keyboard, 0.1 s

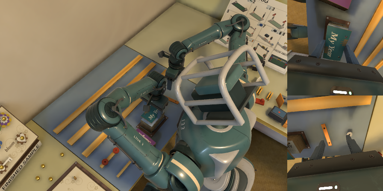R 164 970 836, 0 100 0, 48 0 88, 64. L 66 965 661, -1 100 0, -80 -1 60, 57. Base. Camera 1055, 2 79 61, 100 -3 0

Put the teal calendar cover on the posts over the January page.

L> f3 x1
